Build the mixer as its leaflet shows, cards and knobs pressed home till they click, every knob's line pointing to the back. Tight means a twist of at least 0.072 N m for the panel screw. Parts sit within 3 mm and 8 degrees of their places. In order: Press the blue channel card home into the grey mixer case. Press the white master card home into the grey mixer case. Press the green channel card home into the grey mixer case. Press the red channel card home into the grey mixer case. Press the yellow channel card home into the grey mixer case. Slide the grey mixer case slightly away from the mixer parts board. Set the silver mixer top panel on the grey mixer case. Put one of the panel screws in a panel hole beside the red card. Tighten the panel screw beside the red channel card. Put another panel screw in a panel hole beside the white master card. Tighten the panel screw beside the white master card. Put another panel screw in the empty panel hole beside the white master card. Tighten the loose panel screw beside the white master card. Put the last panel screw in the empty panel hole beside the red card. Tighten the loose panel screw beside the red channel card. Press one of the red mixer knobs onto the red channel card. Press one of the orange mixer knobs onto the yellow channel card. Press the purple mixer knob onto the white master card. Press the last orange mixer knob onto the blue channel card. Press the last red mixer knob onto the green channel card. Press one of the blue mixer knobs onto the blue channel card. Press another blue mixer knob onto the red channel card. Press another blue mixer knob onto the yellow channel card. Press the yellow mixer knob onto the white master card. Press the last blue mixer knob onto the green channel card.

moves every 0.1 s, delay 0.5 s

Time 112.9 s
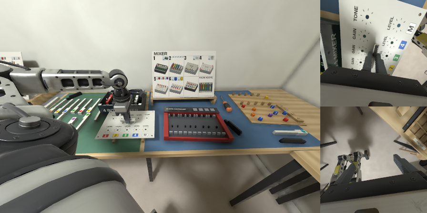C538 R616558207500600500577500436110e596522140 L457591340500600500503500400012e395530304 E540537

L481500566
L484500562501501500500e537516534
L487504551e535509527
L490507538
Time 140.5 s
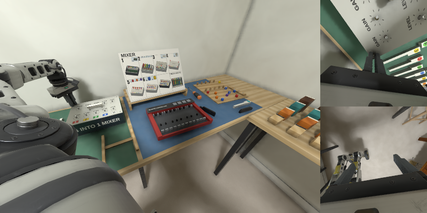C538 R616558207500600500577500436110e596523140 L372595369500600500447500415008e394530301 E540537

hold
L500499500500496500510
L500499500500475500509e499503500
L500500500500453500500
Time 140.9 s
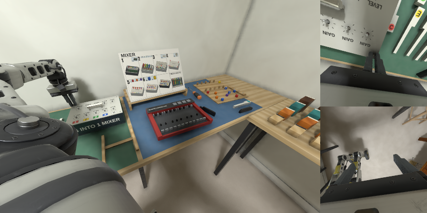C538 R616558207500600500577500436110e596523140 L372595369500600500411500454008e394530301 E540537

L500501500500442500500
L500500500500440500500
L500499500500439500500
L500500500500439500500
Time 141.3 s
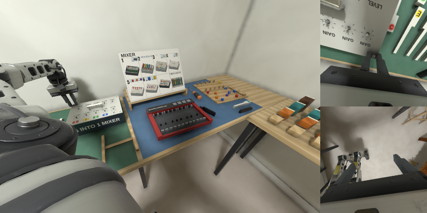C538 R616558207500600500577500436110e596523140 L372595369500600500414500449018e394530301 E540537

L500500500500439500500e499502500
L500500500500439500500
L500500500500439500500
L500500500500439500500
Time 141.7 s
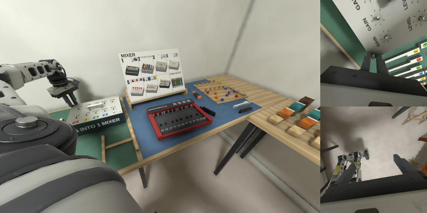C538 R616558207500600500577500436110e596523140 L372595369500600500491500400017e394530301 E540537

L500500500500440500500
L500500500500440500500
L500500500500439500500
L500500500500439500500
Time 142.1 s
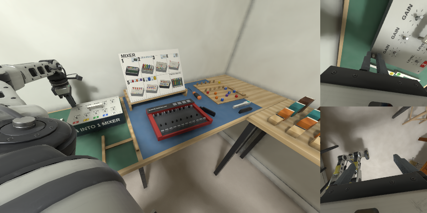C538 R616558207500600500577500436110e596523140 L372596369500600500564500423017e394531301 E540537

L500500500500439500500e499503500
L500500500500439500500
L500500500500440500500
L500500500500440500500
